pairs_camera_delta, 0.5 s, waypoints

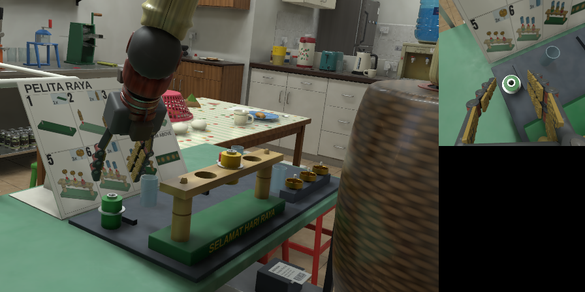R -197 45 871, -36 68 64, 84 -7 54, 62. Camera 410, 9 -96 -25

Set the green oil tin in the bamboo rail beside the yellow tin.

position x=-7 y=+55 z=+14 rotation rx=-0.1 ry=-0.1 rz=-0.2
